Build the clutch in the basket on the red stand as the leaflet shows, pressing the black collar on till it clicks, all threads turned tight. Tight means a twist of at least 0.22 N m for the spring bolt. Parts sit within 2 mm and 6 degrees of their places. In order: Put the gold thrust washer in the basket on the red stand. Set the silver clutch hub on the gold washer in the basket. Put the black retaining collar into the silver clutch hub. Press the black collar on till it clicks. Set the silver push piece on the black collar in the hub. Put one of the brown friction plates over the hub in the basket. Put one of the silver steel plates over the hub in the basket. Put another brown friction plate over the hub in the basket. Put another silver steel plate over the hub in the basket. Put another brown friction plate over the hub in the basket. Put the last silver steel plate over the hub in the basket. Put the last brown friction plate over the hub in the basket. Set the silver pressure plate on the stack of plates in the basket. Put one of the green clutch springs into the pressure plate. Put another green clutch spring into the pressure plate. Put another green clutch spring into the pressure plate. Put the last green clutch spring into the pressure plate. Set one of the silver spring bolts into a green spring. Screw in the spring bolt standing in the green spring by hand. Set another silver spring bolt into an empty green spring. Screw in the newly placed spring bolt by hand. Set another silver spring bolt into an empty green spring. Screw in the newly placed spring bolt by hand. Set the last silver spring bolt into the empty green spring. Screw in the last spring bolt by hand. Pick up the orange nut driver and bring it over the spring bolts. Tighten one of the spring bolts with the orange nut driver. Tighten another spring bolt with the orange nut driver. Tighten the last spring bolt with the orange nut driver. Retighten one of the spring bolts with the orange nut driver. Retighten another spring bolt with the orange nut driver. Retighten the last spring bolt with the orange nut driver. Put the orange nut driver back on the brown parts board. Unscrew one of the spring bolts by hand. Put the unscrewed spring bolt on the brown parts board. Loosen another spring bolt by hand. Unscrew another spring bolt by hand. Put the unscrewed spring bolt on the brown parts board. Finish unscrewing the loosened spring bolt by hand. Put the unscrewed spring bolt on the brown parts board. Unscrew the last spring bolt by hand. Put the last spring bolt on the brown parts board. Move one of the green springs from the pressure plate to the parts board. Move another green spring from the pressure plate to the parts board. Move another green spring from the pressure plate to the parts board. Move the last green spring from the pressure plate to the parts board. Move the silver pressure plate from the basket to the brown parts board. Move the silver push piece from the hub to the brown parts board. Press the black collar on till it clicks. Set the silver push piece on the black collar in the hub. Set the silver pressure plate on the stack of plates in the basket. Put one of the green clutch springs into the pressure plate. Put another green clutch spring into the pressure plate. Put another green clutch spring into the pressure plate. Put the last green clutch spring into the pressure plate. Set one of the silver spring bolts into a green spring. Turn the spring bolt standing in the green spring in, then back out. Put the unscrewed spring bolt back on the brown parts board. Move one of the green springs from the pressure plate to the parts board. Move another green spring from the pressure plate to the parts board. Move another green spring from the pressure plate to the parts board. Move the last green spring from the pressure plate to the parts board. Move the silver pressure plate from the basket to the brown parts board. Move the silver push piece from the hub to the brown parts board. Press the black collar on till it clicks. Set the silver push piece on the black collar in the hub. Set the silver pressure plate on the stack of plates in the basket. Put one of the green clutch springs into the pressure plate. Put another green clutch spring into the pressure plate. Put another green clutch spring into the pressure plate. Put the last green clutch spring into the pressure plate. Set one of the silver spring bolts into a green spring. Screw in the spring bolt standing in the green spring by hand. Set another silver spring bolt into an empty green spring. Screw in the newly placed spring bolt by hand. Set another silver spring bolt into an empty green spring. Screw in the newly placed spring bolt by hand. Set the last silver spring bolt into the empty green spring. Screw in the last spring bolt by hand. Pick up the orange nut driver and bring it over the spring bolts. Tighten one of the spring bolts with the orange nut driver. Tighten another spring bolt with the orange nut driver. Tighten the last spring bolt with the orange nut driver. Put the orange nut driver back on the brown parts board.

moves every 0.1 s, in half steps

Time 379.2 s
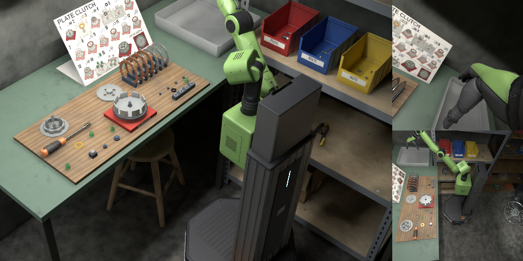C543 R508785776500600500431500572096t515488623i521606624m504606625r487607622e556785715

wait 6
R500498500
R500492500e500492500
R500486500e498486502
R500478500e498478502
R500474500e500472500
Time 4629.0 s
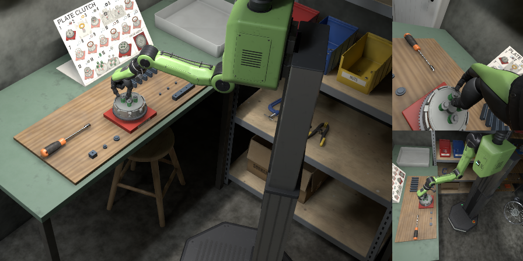C543 R444830656500600500406500533011t514529625i516566626m507544575r490540566e539789634

Rt502507500i499495500
Ri499494500
Ri499493500
Rt500501499i500493499
Rt500507498i501495498m500500499r500500499
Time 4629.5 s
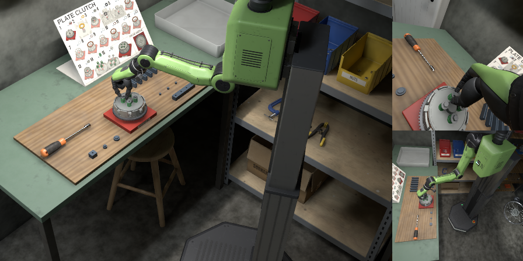C543 R444830656500600500406500533005t515532625i515560626m507544575r490540566e539789634

Rt501508498i501495498m500500497r500500497
hold
Rt501507498m500500497r500500497
Rm500500497r500501497
hold
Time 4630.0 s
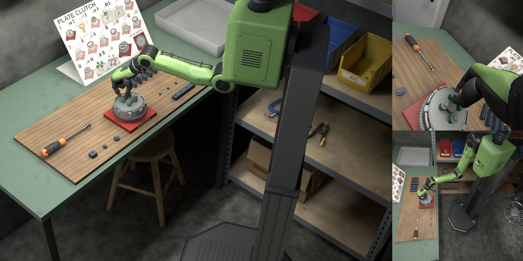C543 R444830656500600500406500533002t515534625i516560625m507544570r490541561e539789634

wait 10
Rt500503499i500497499m500500501r500500501
Rt500497500i500503500m500500502r500500502
Rt500495500i501505500m500500503r500500503
Rt496497500i504504500m500500503r500500503
Rt491501500i508500500m500500503
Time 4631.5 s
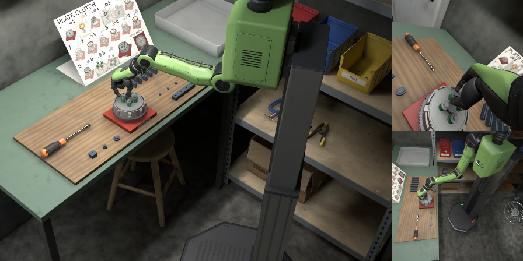C543 R444830656500600500406500533008t514530624i517563625m507544572r490541564e539789634

Rt488505500i510496500r500500502
Rt491506500i509494500m500501502
Rt497506500i503494500
Rt503507499i498494499r500500501
Rt506507500i496493499m500500501
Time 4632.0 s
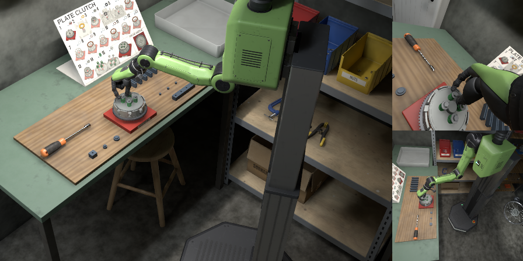C543 R444830656500600500406500533000t503538624i527557625m507545575r490541566e539789634

Rt506504500i496495499r500500501
Ri497496499r500500501
Rt506503499i497497498m500500501
Rt507502499i497497498
Rt507502499i496498499
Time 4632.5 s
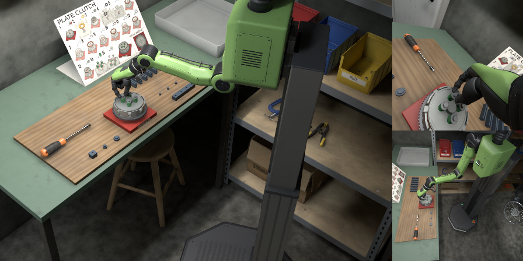C543 R444830656500600500406500533000t507539624i523555625m507545577r490541567e539789634

Rt508501499i496499499
Ri496499499
Rt508502499i496498499r500500501
hold
Rt505498501i498503501
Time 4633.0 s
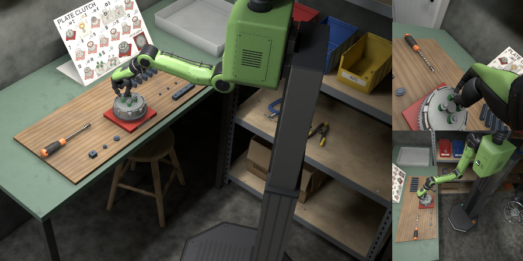C543 R444830657500600500406500533000t512536624i516557625m507545577r490541568e539789634

Rt504495501i499505501
Rt504494501i499507501
Rt500495500i501505500
Rt494499500i506501500
Rt489503500i511497500
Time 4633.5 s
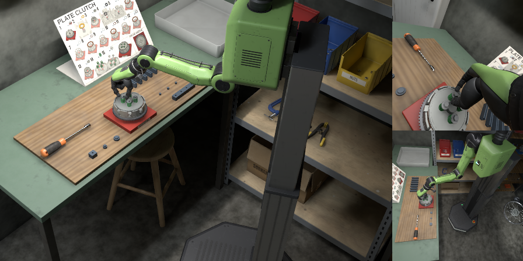C543 R444830656500600500406500533009t513530625i517564626m507545577r490541568e539789634

Rt489506500i511494500
Rt493507499i506494499
Rt500507499i500494499
Rt504507500i496493499
Rt506506500i496494499
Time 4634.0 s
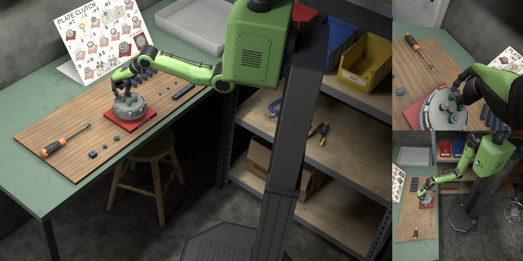C543 R444830656500600500406500533000t504538624i526556625m507545577r490541568e539789634

Rt506504500i497496499
Ri497497499
R500502500t506502499
Rt507501499i497498498
Rt508501499i496498498
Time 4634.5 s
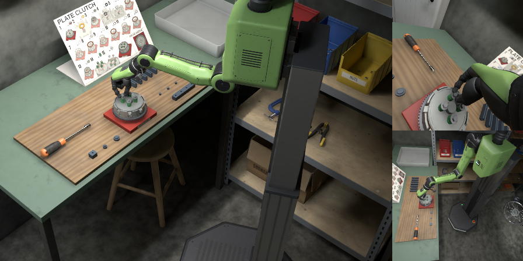C543 R444830656500600500406500533000t507538624i522555625m507545577r490541568e539789634

Rt508501499i495499499
Rt508502499
Rt508503499i497499500
hold
Rt504497501i498505501
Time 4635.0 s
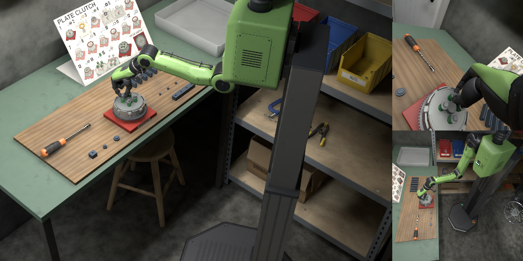C543 R444829656500600500406500533000t514535624i516557625m507545577r490541568e539789634

Rt503494500i499507500
Rt501495500
R500502500t496497500i504503500
Rt490502500i509499500
Rt487505500i511495500
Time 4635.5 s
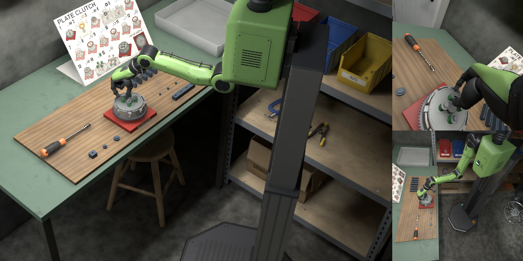C543 R444830656500600500406500533007t509531624i522563625m507545577r490541568e539789634

Rt491507500i508494500
Rt497507500i502494500
Rt503507499i498494499
Rt506507500i496493499
Rt506504500i497496499
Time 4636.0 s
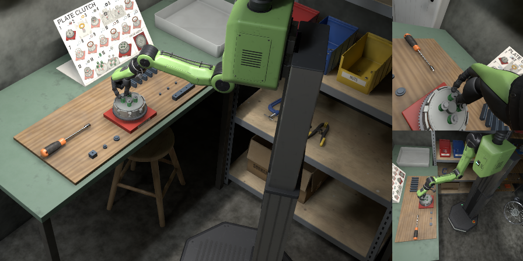C543 R444830656500600500406500533000t505540625i525555625m507545577r490541568e539789634

Rt505502500i497497499
Rt505501499i497498499
Rt506501499i497499499
Rt507500499i497499499
Rt508501499i496499499
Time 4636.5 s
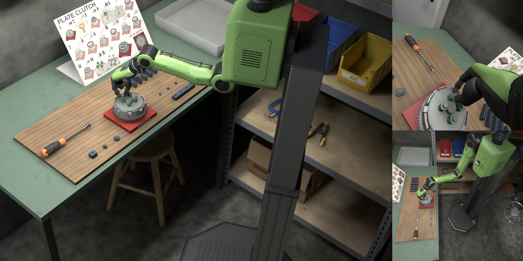C543 R444830656500600500406500533000t508539624i521556625m507545577r490541568e539789634

Rt509501499i496499499
Ri496498500
Rt508502500
Rt505497501i498504501
Rt504494501i499507500
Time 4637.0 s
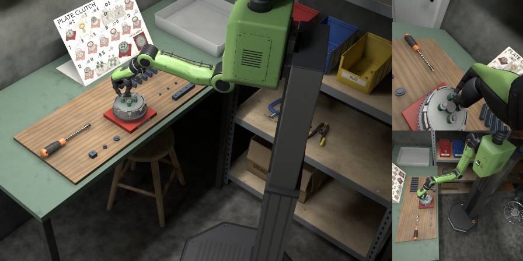C543 R444829657500600500406500533001t513535624i516558626m507545577r490541568e539789634

Rt503494500i499508500
Rt498496500i502505500
Rt492500500i507501500
R500498500t488504500i511496500
Rt489506500i510494500
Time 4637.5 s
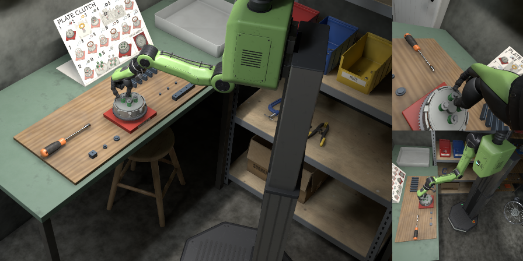C543 R444830656500600500406500533005t506532624i525561626m507545577r490541568e539789634

Rt495507500i505494500
Rt501507500i499494499
Rt506507500i496493499
Rt506504500i496495499
Rt505503500
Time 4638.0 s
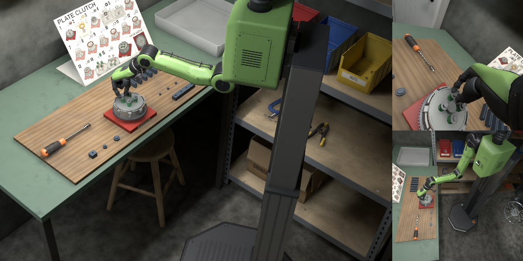C543 R444829656500600500406500533000t506540625i524554625m507545577r490541568e539789634

Rt505502499i498499499
Rt505501499i497499499
Rt506501499
Rt507501499i496500499
Rt508501499i496500499
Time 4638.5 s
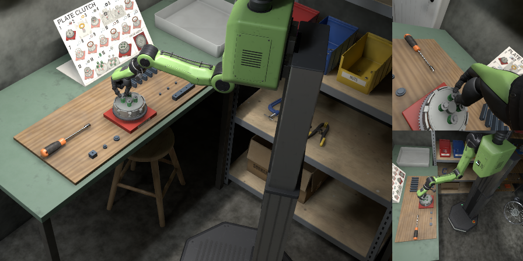C543 R444829656500600500406500533000t509538624i520556625m507545577r490541568e539789634

Rt508502499i496499499
Rt507503499i497498500
Rt505498501i498503501
Rt504496501i499505501
Rt503494500i499507500
